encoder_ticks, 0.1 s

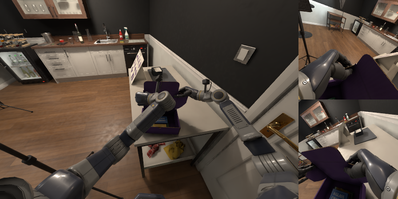R joints 48 63 -64 74 98 -49 26, 633 -141 195, 1 87 -49, 100 -1 1, 0, tips 17 41 124, 23 52 125, 4 53 124, -12 52 122, -26 51 109. L joints -16 52 -33 77 -39 -110 133, 617 67 204, 82 2 -58, 3 -100 0, 1, tips 15 -38 124, 22 -54 126, 4 -54 126, -13 -53 122, -27 -51 109. Torso joints 542. Base. Head 3 40. Camera 116 4 593, 76 4 -65, 5 -100 0
2596,2765,1317,2890,3158,1486,2347,0,17,41,124,23,52,125,4,53,124,-12,52,122,-26,51,109,1867,2643,1671,2918,1605,800,3557,1,15,-38,124,22,-54,126,4,-54,126,-13,-53,122,-27,-51,109,542,0,0,2048,2081,2505

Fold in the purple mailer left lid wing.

2593,2759,1309,2886,3152,1485,2350,0,20,76,104,19,33,115,5,45,121,-12,47,119,-27,50,109,1903,2610,1665,2987,1630,851,3500,9,15,-33,124,22,-62,126,4,-60,125,-13,-60,122,-28,-58,109,542,0,0,2048,2081,2505
